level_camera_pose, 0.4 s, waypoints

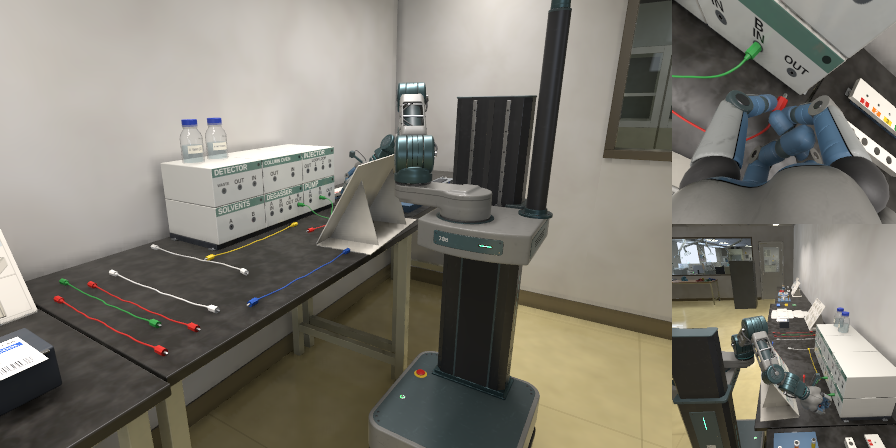R 43 369 1713, -66 72 21, 54 26 80, 0, tips 0 -26 160, 6 0 151, 0 -12 139, 23 0 98. Base. Camera 1250, -1 29 96, 100 2 0
R511592678434572521554526580000t500500500i500500500m500500500r500500500 B500500500

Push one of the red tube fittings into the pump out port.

R504596679434572522554526580000t500529485i485500489m500507506
